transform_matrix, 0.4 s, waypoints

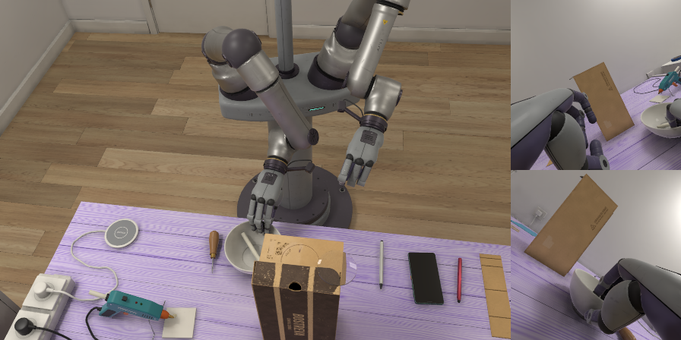R 603 -129 51, 54 -25 -80, 73 -34 59, 6, tips 17 37 137, 23 59 138, 6 59 137, -13 61 134. L 601 70 188, 39 -36 -85, -82 28 -50, 9, tips 17 -29 113, 25 -73 114, 5 -36 99, -11 -30 88. Camera 1283 -113 1095, -65 -2 -76, 8 99 -9
right matrix: 0.417 0.730 0.542 0.603 0.909 -0.337 -0.245 -0.129 0.003 0.595 -0.804 0.051; gripper: 0.006; thumb: 0.017 0.037 0.137; index: 0.023 0.059 0.138; middle: 0.006 0.059 0.137; ring: -0.013 0.061 0.134
left matrix: -0.411 -0.824 0.391 0.601 -0.892 0.276 -0.358 0.070 0.187 -0.496 -0.848 0.188; gripper: 0.009; thumb: 0.017 -0.029 0.113; index: 0.025 -0.073 0.114; middle: 0.005 -0.036 0.099; ring: -0.011 -0.030 0.088

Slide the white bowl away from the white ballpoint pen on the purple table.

right matrix: 0.408 0.736 0.541 0.603 0.913 -0.333 -0.235 -0.130 0.007 0.590 -0.808 0.063; gripper: 0.000; thumb: 0.021 0.071 0.122; index: 0.022 0.041 0.130; middle: 0.005 0.051 0.133; ring: -0.013 0.057 0.132
left thumb: 0.018 -0.029 0.113; middle: 0.005 -0.037 0.098
